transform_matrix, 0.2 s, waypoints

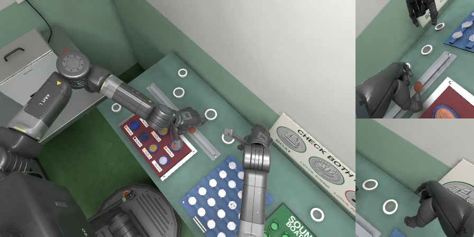R 645 -113 82, -4 24 -97, 99 16 0, 48, tips 15 4 124, 15 90 124, 6 43 74, -10 40 66, -21 39 59. L 535 65 24, 0 0 -100, -96 27 0, 31, tips 16 -15 108, 16 -79 108, 6 -44 74, -10 -40 66, -21 -39 60. Base. Camera 337 -203 911, 19 35 -92, 76 -64 -9
right matrix: -0.158 0.987 -0.037 0.645 0.957 0.162 0.240 -0.113 0.243 0.002 -0.970 0.082; gripper: 0.048; thumb: 0.015 0.004 0.124; index: 0.015 0.090 0.124; middle: 0.006 0.043 0.074; ring: -0.010 0.040 0.066; little: -0.021 0.039 0.059
left matrix: -0.271 -0.963 -0.003 0.535 -0.963 0.271 0.001 0.065 -0.001 0.003 -1.000 0.024; gripper: 0.031; thumb: 0.016 -0.015 0.108; index: 0.016 -0.079 0.108; middle: 0.006 -0.044 0.074; ring: -0.010 -0.040 0.066; little: -0.021 -0.039 0.060
base: 0.000 0.000 0.000

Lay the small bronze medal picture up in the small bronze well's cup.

right matrix: -0.157 0.987 -0.038 0.644 0.957 0.162 0.239 -0.113 0.242 0.001 -0.970 0.082; thumb: 0.015 0.004 0.123
left matrix: -0.272 -0.962 0.001 0.534 -0.962 0.272 0.001 0.066 -0.001 0.000 -1.000 0.023
